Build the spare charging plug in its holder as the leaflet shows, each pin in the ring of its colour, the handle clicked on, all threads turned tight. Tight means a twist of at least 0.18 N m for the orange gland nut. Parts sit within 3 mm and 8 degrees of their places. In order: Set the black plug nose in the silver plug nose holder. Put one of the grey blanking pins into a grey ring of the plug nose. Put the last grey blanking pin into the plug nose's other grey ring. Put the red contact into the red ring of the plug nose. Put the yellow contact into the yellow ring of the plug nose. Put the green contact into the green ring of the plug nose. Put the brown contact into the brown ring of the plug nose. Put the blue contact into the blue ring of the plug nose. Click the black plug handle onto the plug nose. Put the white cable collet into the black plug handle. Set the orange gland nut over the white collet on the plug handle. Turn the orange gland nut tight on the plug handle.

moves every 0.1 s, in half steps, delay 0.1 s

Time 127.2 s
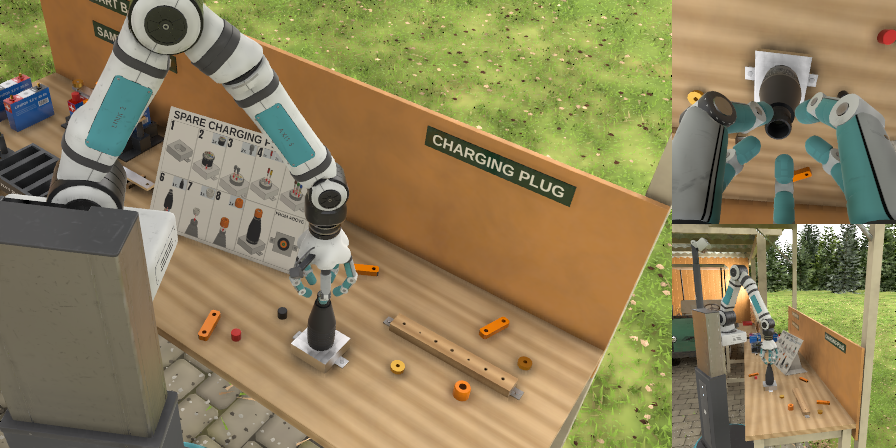C541 R505759498500600500489500599039t500473647i526492647m516522646r484523646l473491646e442615489

R426494573500498500500t500499500m501501500r500500501l500500501
R420504576500496500500t500499501m501501501r500500501l499500501
R419512574501494501500
R417520573501494501500
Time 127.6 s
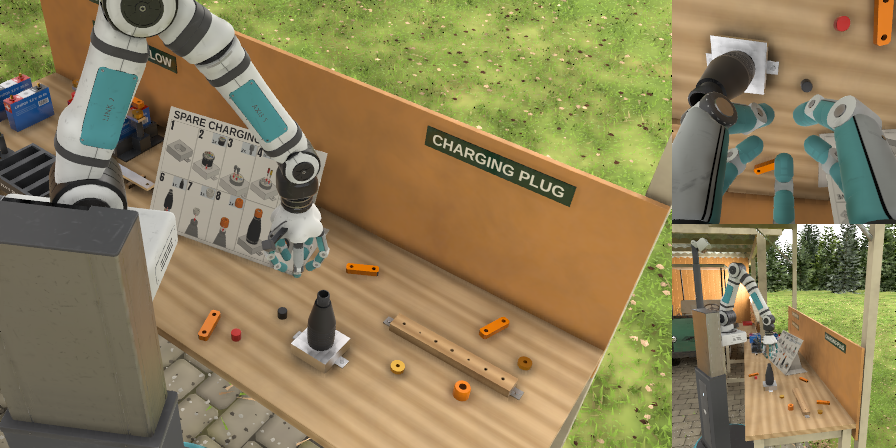C541 R489758514501600499488501599038t500473646i526492647m516522647r484522646l474492647e434612494

R419522572501492501500
R417524570501492501500
R416526569501492501500
R416526566501492501500
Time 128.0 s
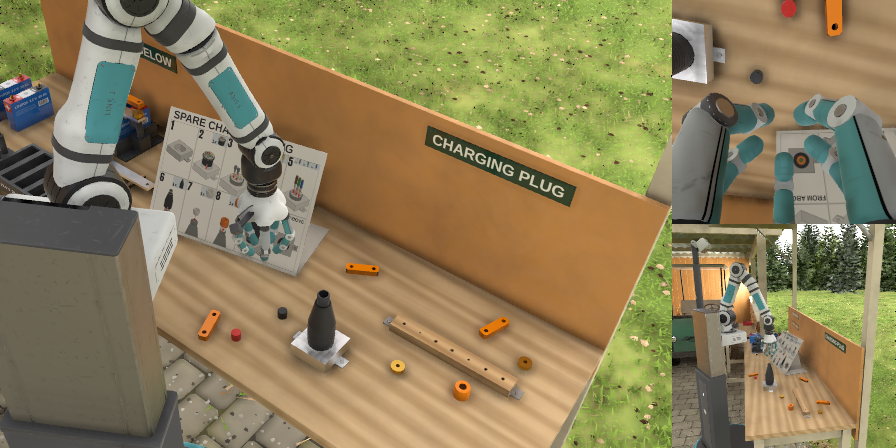C541 R474762528500600499483501599037t500473647i526492647m516522647r484522646l474492647e431612499

R414528565501492501500
R413528563501492501500
R413528563501490501500
R413528560501490501500
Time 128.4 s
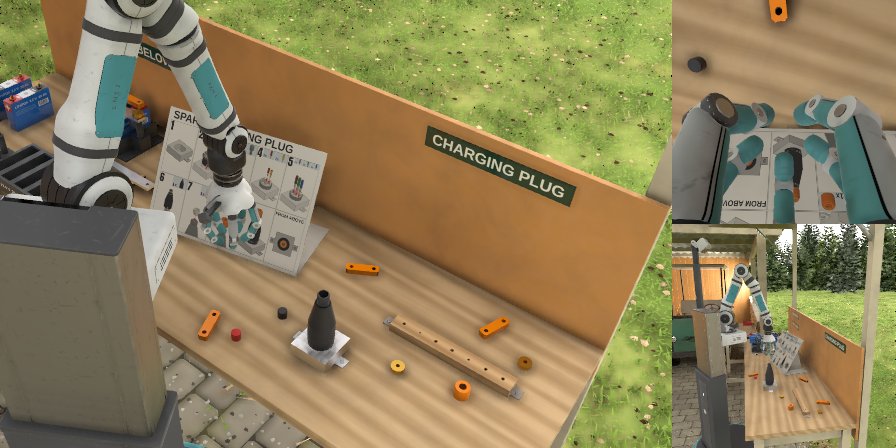C541 R455768542501600499477501597037t500473647i526492647m516522647r484522646l474492647e428614508

R410528558501492501500
R409528556501492501500
R407528555501492501500
R406528553503492503500
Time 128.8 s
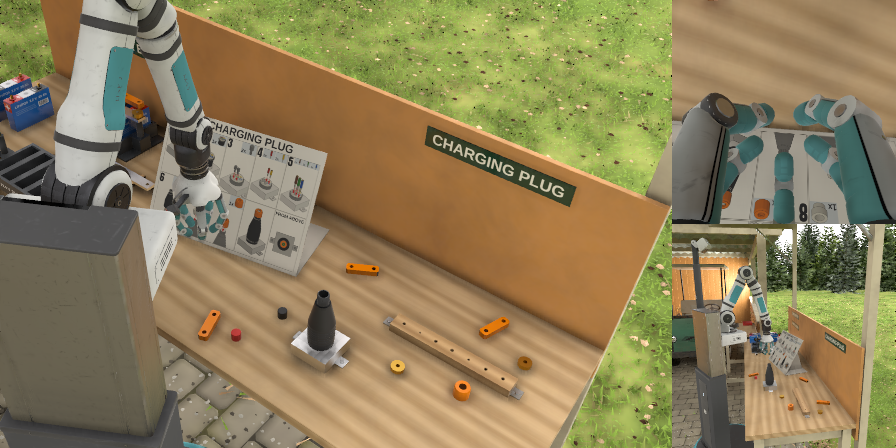C541 R434775556501600499470501595037t500473647i526492647m516522647r484522646l474492647e420618523

R404526552503492503500
R404524549501492501500
R403522548501492501500
R401522544501492501500
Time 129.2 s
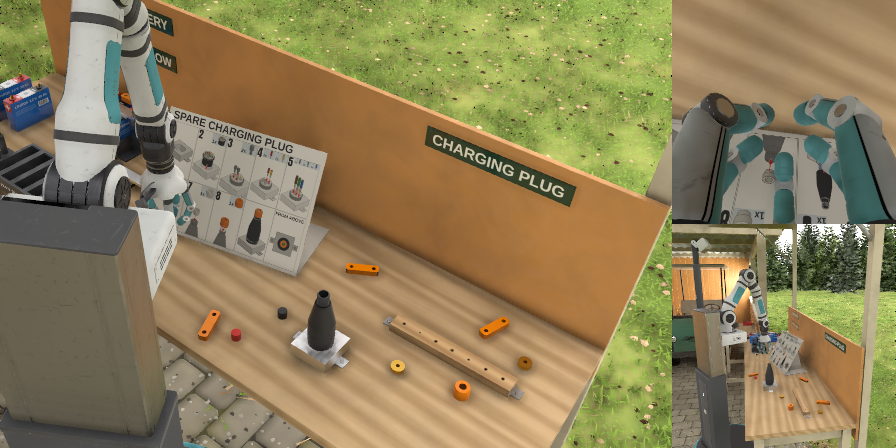C541 R416780566501600499465501594037t500473647i526492647m516522647r484522646l474492647e412622531

R400522542501492501500
R400520542501490501500
R400518542500490503500
R401518541500492503500
